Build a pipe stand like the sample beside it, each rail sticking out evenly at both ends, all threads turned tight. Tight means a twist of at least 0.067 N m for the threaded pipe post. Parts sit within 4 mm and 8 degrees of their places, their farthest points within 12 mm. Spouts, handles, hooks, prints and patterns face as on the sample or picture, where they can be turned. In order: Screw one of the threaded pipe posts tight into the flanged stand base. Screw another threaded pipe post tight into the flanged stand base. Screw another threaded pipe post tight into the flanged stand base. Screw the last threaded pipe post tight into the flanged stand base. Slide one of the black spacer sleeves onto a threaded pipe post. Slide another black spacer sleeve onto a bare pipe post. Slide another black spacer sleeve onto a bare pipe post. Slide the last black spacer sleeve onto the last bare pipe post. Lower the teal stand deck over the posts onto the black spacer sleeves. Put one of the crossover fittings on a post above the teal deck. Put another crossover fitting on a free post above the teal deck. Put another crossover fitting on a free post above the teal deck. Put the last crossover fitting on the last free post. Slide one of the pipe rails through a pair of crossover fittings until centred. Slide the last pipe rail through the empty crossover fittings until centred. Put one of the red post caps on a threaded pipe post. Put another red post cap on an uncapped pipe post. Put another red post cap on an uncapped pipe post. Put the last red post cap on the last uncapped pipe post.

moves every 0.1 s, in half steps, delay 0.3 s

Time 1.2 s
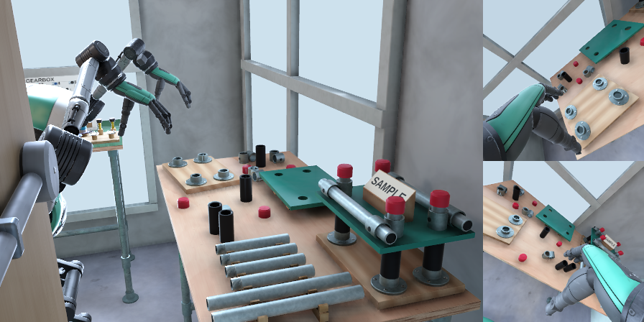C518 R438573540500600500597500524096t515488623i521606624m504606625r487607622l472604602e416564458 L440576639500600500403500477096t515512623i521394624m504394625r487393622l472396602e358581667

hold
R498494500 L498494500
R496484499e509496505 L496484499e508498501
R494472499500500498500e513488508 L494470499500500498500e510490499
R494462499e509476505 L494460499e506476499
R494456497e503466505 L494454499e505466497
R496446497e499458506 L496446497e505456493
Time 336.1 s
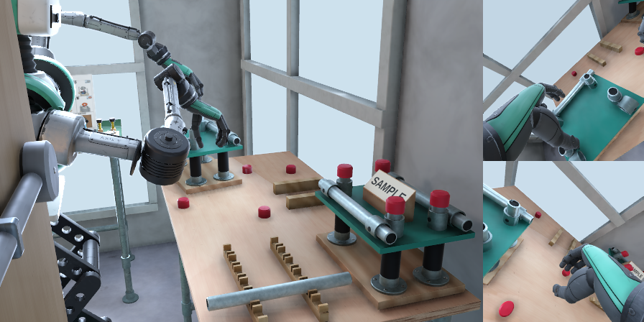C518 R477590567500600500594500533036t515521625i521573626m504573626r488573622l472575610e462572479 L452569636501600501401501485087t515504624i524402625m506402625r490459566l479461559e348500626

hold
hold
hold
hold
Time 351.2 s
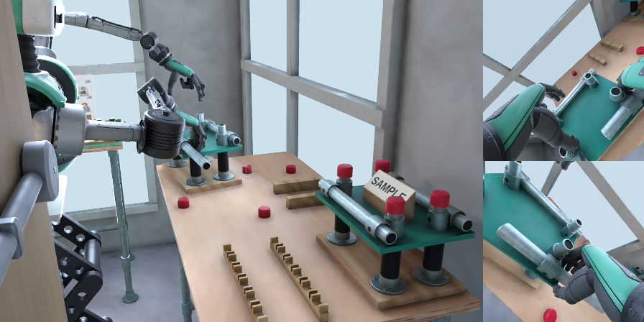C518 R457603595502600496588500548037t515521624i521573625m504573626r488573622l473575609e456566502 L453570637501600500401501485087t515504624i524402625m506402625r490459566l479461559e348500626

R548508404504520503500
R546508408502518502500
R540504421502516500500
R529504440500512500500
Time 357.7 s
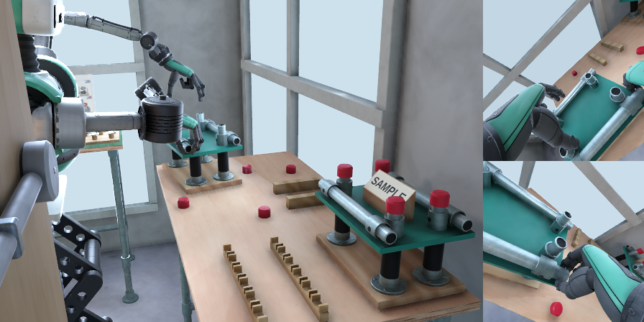C518 R457603595500600499596500526016t515531624i521563626m504562625r488557622l472558609e456557505 L453570637501600500401501485087t515504624i524402625m506402625r490459566l479461559e348500626

hold
Rt501508497i500493498m500498499
Rt500503500i500497500m500499500
Rt500499500i500501500m500501500r500501500l500501500
Rt500499500i500501500m500502500r500502500l500502500
Rt500498500i500502500m500503500r500503500l500503500
Rt500498500i500502500m500503500r500503500l500503500
Rt500495500i500506500m500506500r500507500l500507500
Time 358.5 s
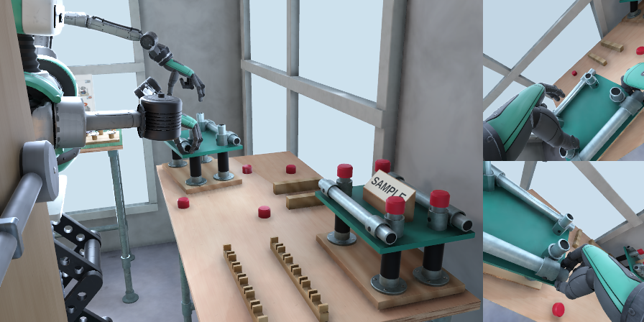C518 R456603595500600500596500526019t515530625i521565626m504562625r488557622l472559609e456557506 L453570637501600500401501485087t515504624i524402625m506402625r490459566l479461559e348500626

Rt500492500i500508500m500509500r500509500l500513500
Ri500505500m500507500r500510500l500511500
Rr500509500l500509500
hold
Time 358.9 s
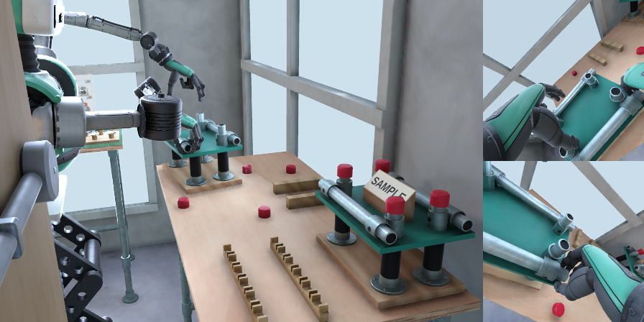C518 R456603595500600500596500527029t515525625i521570626m504569625r488564622l472567609e456557506 L453570637501600500401501485087t515504624i524402625m506402625r490459566l479461559e348500626

hold
hold
hold
hold
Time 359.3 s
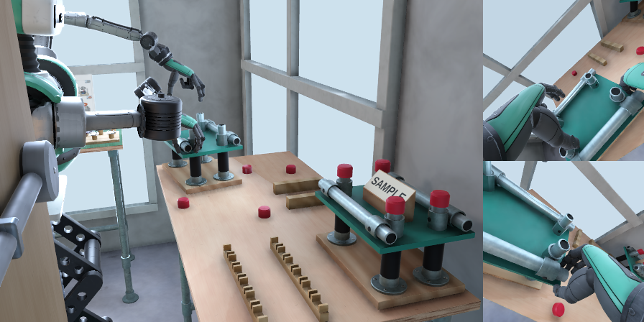C518 R456603595500600500596500527036t515521625i521573626m504573625r488573622l472575609e456557506 L453570637501600500401501485087t515504624i524402625m506402625r490459566l479461559e348500626

hold
R503494496
R512470475e515472478
R520448456e526452457
R517458464e519464466
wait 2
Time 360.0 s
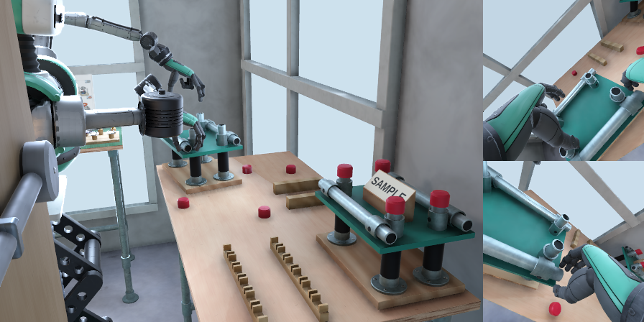C518 R458599592500600500596500526037t515521625i521573626m504573625r488573622l472575609e457555504 L453570637501600500401501485087t515504624i524402625m506402625r490459566l479461559e348500626

hold
hold
hold
Rt500499500i500502500
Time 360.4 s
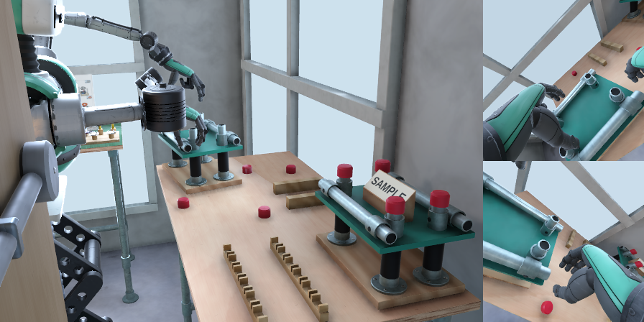C518 R459595589500600500596500527037t515521625i521573626m504573625r488573622l472575609e460550500 L453570637501600500401501485087t515504624i524402625m506402625r490459566l479461559e348500626

Rt500492501i501510501m500505501r500495498l501499500
Rt500481501i502521501m501516501r501481486l503485496
Rt500472500i502528499m502527501r502469467l506467480
Rt501474498m502528499r502473453l506466462
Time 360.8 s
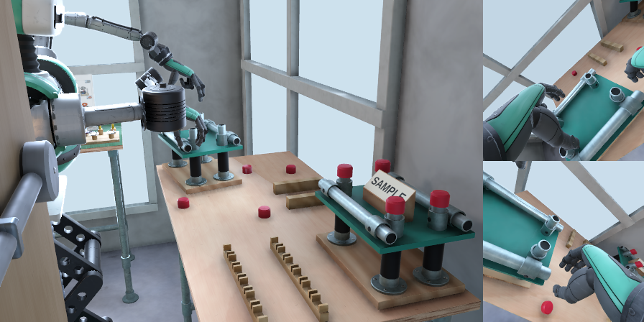C518 R459596589500600500596500527040t515519625i521575626m504573626r488572621l472575609e459550500 L453570637501600500401501485087t515504624i524402625m506402625r490459566l479461559e348500626

Ri501513497r501487460l502480457
Rl502495470
Rr500500492l500500488
Rl501500498
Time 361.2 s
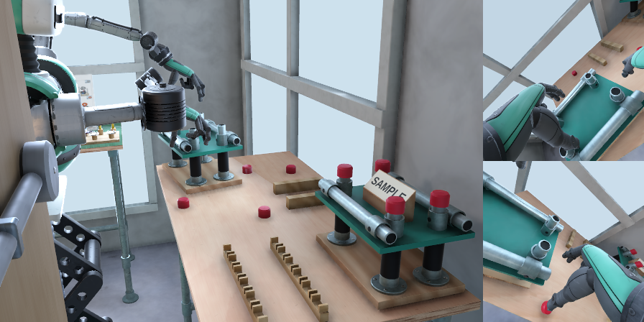C518 R459596589500600499596500527095t515491624i523602626m506601626r490540582l477539581e459550500 L453570637501600500401501485087t515504624i524402625m506402625r490459566l479461559e348500626

R497508493500494500500t499508501i500495500m500495500r500500498l500500498
R494524483500486500500t499514502i500489501m500489500
R494542471500480500500t500516501i500490500m500488500
R494554461500472500500t500513500m500488500
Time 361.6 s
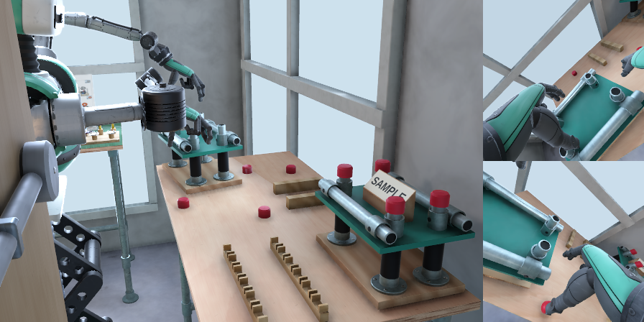C518 R459596589500600499596500528096t515489623i523602625m506605625r490540567l479539561e460551499 L453570637501600500401501485087t515504624i524402625m506402625r490459566l479461559e348500626

R490562456500468502500t500510500i501494499m500488500
R489564454500466502500t500506500i501490500m500488500e515522436
R488566456500466500500t500506500i500489500m500495500e514518433
R488564456500466500500i500496500m500495500
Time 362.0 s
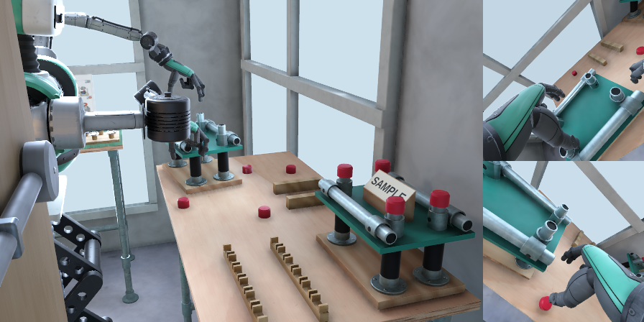C518 R458605583500600499590500543071t515506624i523592626m506592625r490540566l478539559e463554492 L453570637501600500401501485087t515504624i524402625m506402625r490459566l479461559e348500626

R490560460500468500500t499500500i500501500m500499500
R493548467500474500500t500504500i500499500m500496500r500500499
R495532477500484500500t500501500m500499500r501500500
R497516490t500503500i500498500m500498500
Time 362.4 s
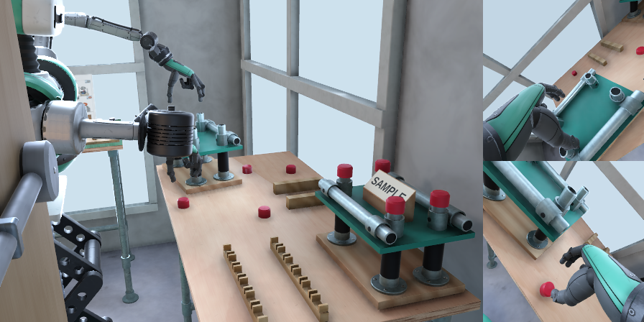C518 R455620572500600499575500566055t515512624i524583626m506582625r490540566l478539559e466560475 L453570637501600500401501485087t515504624i524402625m506402625r490459566l479461559e348500626

R500502498500498500500t500499500i500499500m501500500r500500501
hold
R500498500t500499500
R500514500
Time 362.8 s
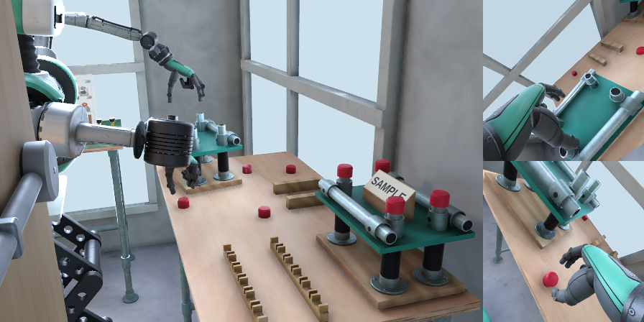C518 R455625569500600500570500571052t515514624i524581626m506580626r490540566l478539559e466562471 L453570637501600500401501485087t515504624i524402625m506402625r490459566l479461559e348500626

R500538502
R500554502m499500500e495522507
R500554500
R498538500500500500500
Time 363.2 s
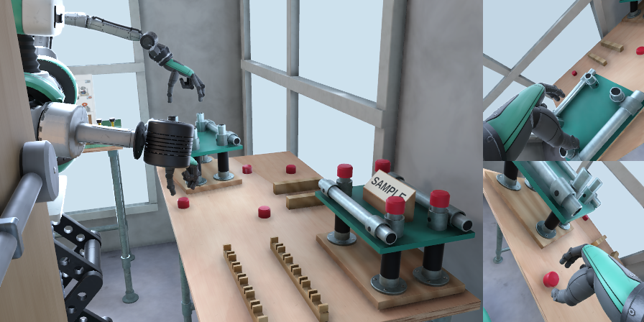C518 R455627570500600500570500572052t515513624i524581626m507580625r490540566l478539559e465563471 L453570637501600500401501485087t515504624i524402625m506402625r490459566l479461559e348500626

R498520498
hold
hold
R500498500
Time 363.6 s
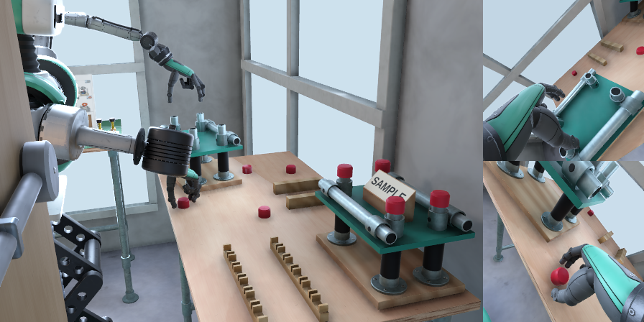C518 R454637570500600499570501572052t515513624i524581626m506580626r490540566l478539559e464567473 L453570637501600500401501485087t515504624i524402625m506402625r490459566l479461559e348500626

Rt500505500i500495500m500495500
hold
Ri500495500m500495500
Rt500504500i500494500m500495500
Rt500504500i500494500m500495500
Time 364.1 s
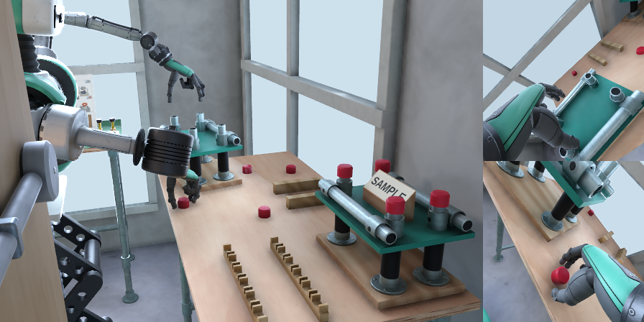C518 R455637570500600499570501572046t515516625i524578626m506577626r490540566l478539559e464568472 L453570637501600500401501485087t515504624i524402625m506402625r490459566l479461559e348500626

Rt500504500i500494500m500495500
Rt500504500i500494500m500495500
Rt500505500i500494500m500495500
Rt500505500i500493500m500495500
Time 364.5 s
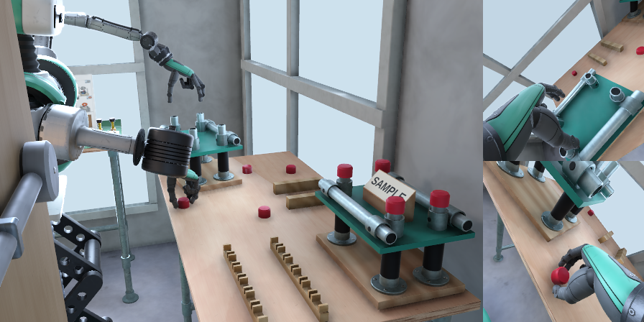C518 R455637570500600499570501572035t515521625i524571626m506571625r490540566l478539559e464568472 L453570637501600500401501485087t515504624i524402625m506402625r490459566l479461559e348500626

Rt500500499i500499500m500494500
Rt501516496i499492497m500493497r500500499l501500499
Rt503532489i498485494m500487494r500500497l501501498
Rt504538485i497482493m500485492l501501497
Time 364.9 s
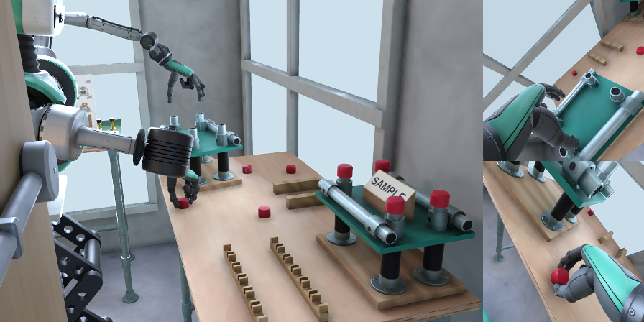C518 R455637570500600499570500572030t515522625i524567626m506567626r490540566l478539559e464568472 L453570637501600500401501485087t515504624i524402625m506402625r490459566l479461559e348500626

Rt503531490i498485496m500488495r500500497
Rt503529490r500500497l501500498
Ri497485495r500500497l500500498
Rm499487494r500500497l500500498
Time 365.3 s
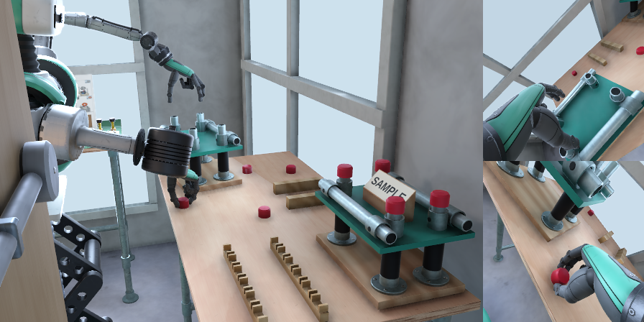C518 R455637570500600499570501572026t515524624i524566625m506566625r490540564l479540557e464568472 L453570637501600500401501485087t515504624i524402625m506402625r490459566l479461559e348500626

hold
Rr500501497l500501498
R500486500
R500462502
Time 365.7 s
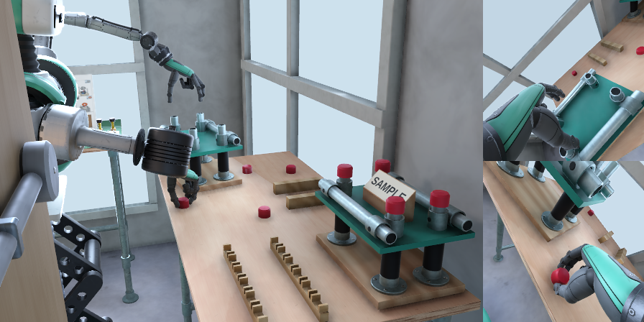C518 R455637570500600499570501572026t515524624i524566625m506566625r490540560l479540555e464568472 L453570637501600500401501485087t515504624i524402625m506402625r490459566l479461559e348500626

R501436508500496500500r500501498l500501498
R503414519500490500500e509452505
R506404527500484502500e509444509
R506402531500480502500r500501499e504448511
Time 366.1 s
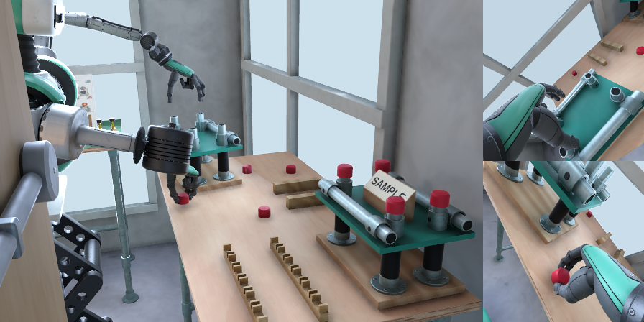C518 R455632570500600499570500572026t515524624i523566625m505566625r490541558l478541553e465566472 L453570637501600500401501485087t515504624i524402625m506402625r490459566l479461559e348500626

R505402533500480500500e502452512
R505402533500480500500e502452514
R505410535500478500500
R508418542500476500500
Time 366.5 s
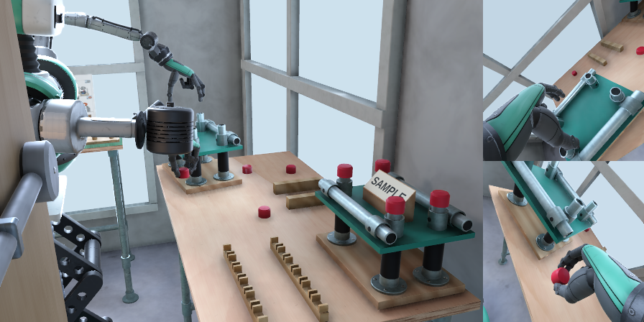C518 R456609577500600499559501581026t515524624i523566625m505566625r490542556l478542551e466553474 L453569637501600500401501485087t515504624i524402625m506402625r490459566l479461559e348500626

R509430548502472500500
R508444554502468500500
R510456556500466500500t503531489i498483494m500487494r499501499
R512462558500466500500t504535487i498481494m500485494
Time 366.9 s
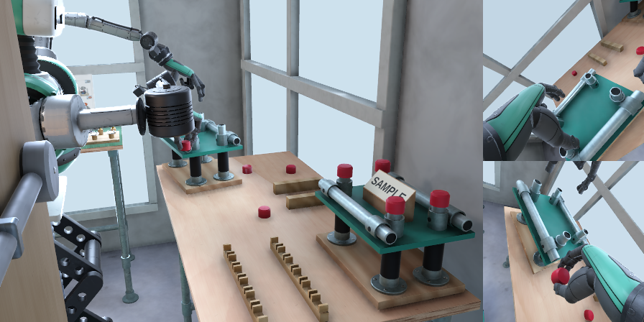C518 R457592585500600499543501590026t515524624i523566625m505566625r490542556l478542551e466547480 L453570637501600500401501485087t515504624i524402625m506402625r490459566l479461559e348501626

R511470560502464500500t504538484i497479492m500483492
R509480560502464500500t505540483i497479492m500482492
R508492554502468500500
R508500544502474500500e481500546
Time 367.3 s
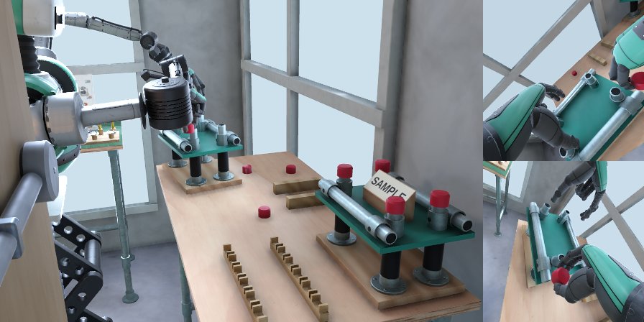C518 R459584596499600499523502597026t515525624i524566625m505566625r490543556l478542551e464545487 L453570637501600500401501485087t515504624i524402625m506402625r490459566l479461559e348501626

R506504529502482500500e486494528
hold
hold
hold
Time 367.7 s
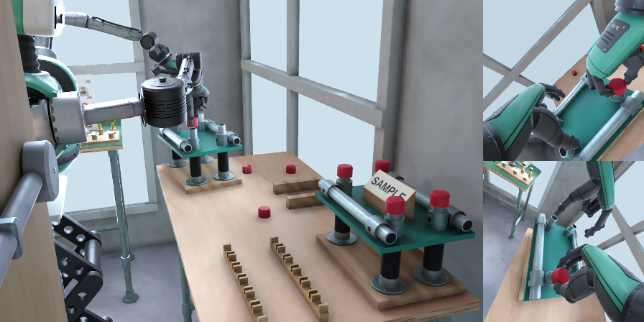C518 R461583607498600499499501600026t515525624i525565625m505566625r490543556l478542551e459546500 L453570637501600500401501485087t515504624i524402625m506402625r490459566l479461559e348500626

hold
hold
R500504502
R500510500500498502500e500496500
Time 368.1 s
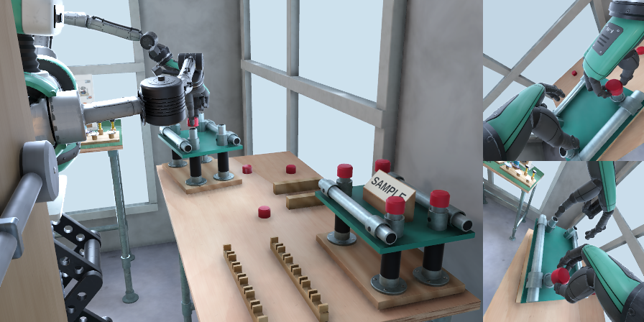C518 R461583607498600500499500600026t515525624i525565625m505566625r490543556l478542551e459546500 L453570637501600500401501485087t515504624i524402625m506402625r490459566l479461559e348500626

R500516500e500494498
R500516498500500502500e501496494
R500518500e501502496
R500520500
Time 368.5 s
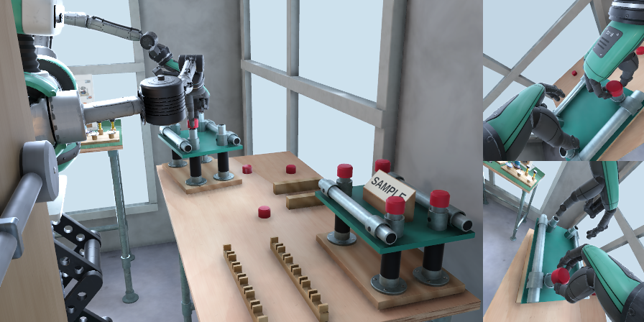C518 R461585608498600499498501600026t515525624i525565625m505566625r490543556l478542551e459546500 L453570637501600500401501485087t515504624i524402625m506402625r490459566l479461559e348500626

R500526500
R500536500
R500542500
R502548500
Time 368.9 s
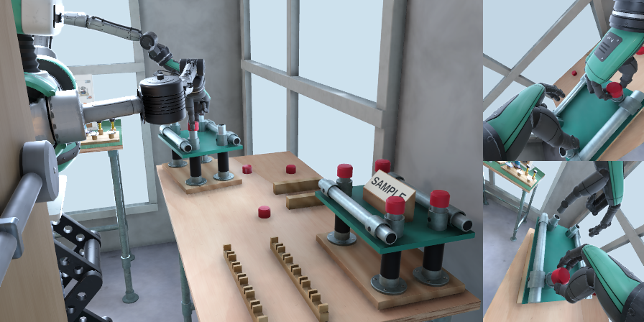C518 R461587608497600500498500600025t514525624i525565625m505566625r490543556l478542551e459546500 L453570637501600500401501485087t515504624i524402625m506402625r490459566l479461559e348500626

R502548500
R502544500
hold
hold
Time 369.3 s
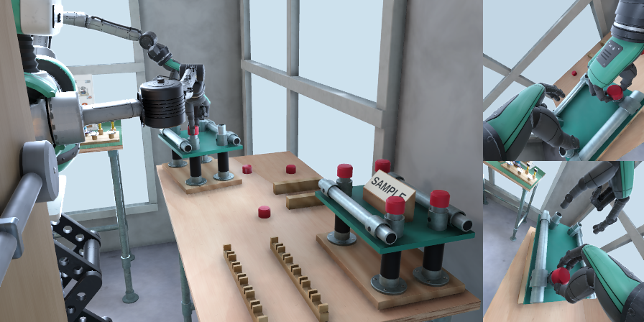C518 R461591608497600501498499600025t514524624i525565625m505565624r490543556l478542551e460548500 L453569636501600500401501485087t515504624i524402625m506402625r490459566l479461559e348500626

R502534498
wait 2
R502540498
R502546500
R502546498
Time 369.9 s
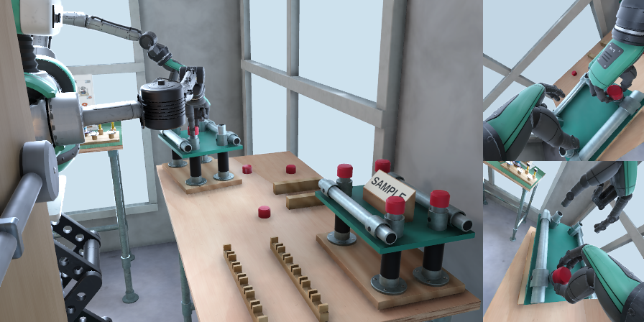C518 R461592608497600501498499600025t514524624i525564625m505565623r490543556l478542551e460549499 L453569636501600500401501485087t515504624i524402625m506402625r490459566l479461559e348500626

hold
hold
R502542498
R502546498
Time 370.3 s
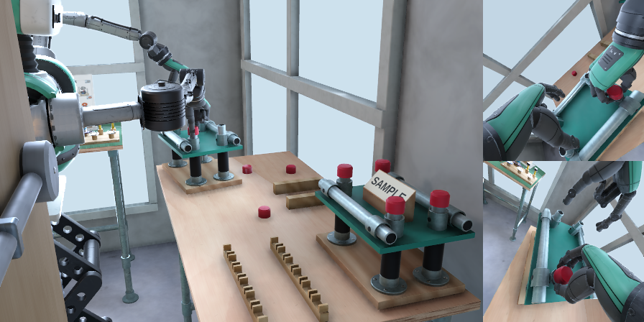C518 R461594608497600501498499600025t514524624i526564625m505565623r490543556l478542551e460550499 L453569636501600500401501485087t515504624i524402625m506402625r490459566l479461559e348500626

R502536500t505536484
hold
hold
hold
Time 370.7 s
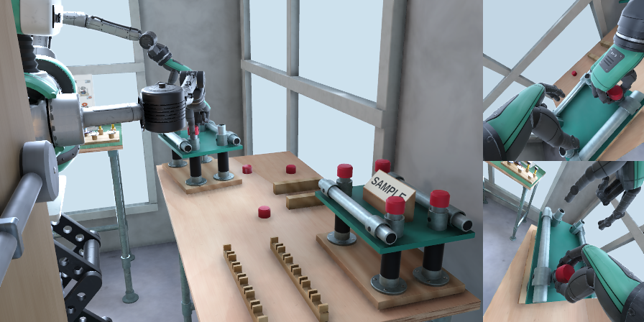C518 R461595607497600501498499600019t514529623i525563624m505562623r490543556l478542551e460550499 L453569636501600501401501485087t515504624i524402625m506402625r490459566l479461559e348500626

R502542502
R502546502
R502548502
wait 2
R502528502
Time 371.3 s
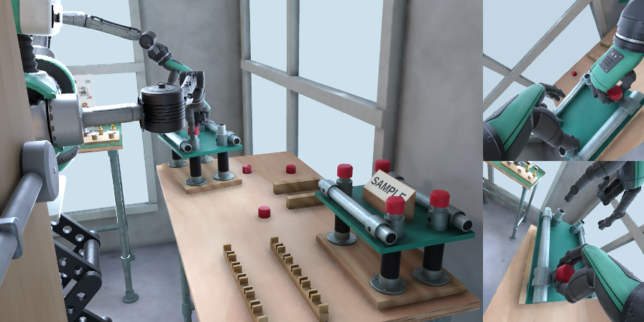C518 R461595607498600502498498600019t514529623i525563624m505562622r490543556l478542551e460551499 L452569636501600501401501485087t515504624i524402625m506402625r490459566l479461559e348500626

R502510502t504528490i497487496m500490496
R502504502t501510498i499495499m500496499
Rt500499500i500501500m500501500
Ri500502500
R500504502t500499499i500503500m500503500
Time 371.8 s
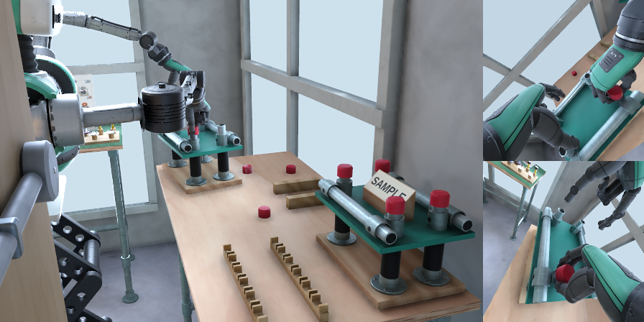C518 R461595607497600500498500600019t514528623i525563624m505562622r490543556l478542551e460550499 L453570636501600500401501485087t515504624i524402625m506402625r490459566l479461559e348500626

Rt500499499i500503500m500503500
R500502500t500495500i500507500m500508501r500499501l500499501
Rt500489501i500514501m501517503r500499502l500500503
Rt501487502i499514501m502522504r500500505l500499503
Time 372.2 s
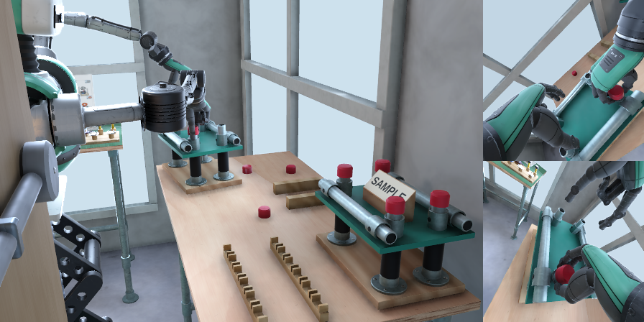C518 R461595608497600500498500600023t514525623i525564624m505563622r490543556l478542551e460550500 L453569637501600500401501485087t515504624i524402625m506402625r490459566l479461559e348500626

Rt501492501i499509501m502516503r500499504l501498506
Rt500498500i499503500m501503500r500499507
R500496500t500501500i499500500m500496500
R500472500r500499504
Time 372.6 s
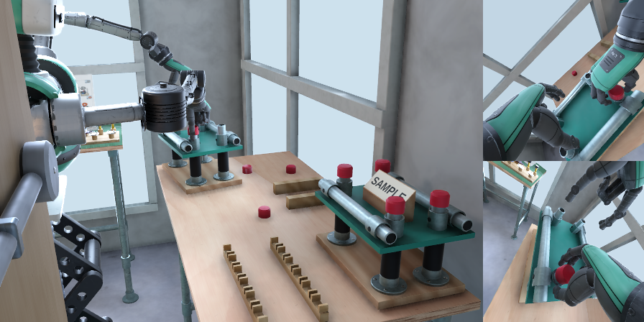C518 R461595608497600499498501600051t515514624i525579625m506581625r490542559l478541554e460550500 L453570637501600500401501485087t515504624i524402625m506402625r490459566l479461559e348500626

R502446498t500499500i500501500m500499500r500500502l501500502e500472502
R510432489i500501500e501462490
R522436477r500500501e505468479
R543464454e516488462
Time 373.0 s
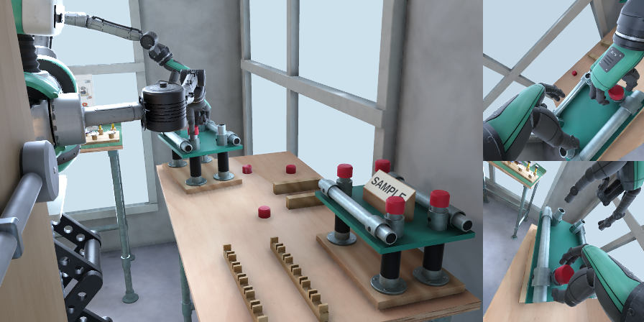C518 R461593608497600499498501600051t515514624i524580625m506580625r490541565l478539558e460550500 L453570637501600500401501485087t515504624i524402625m506402625r490459566l479461559e348500626

R560502434e523510441
R569532427e523524437
R567546429500500498500e519528438
R565560431e515534440
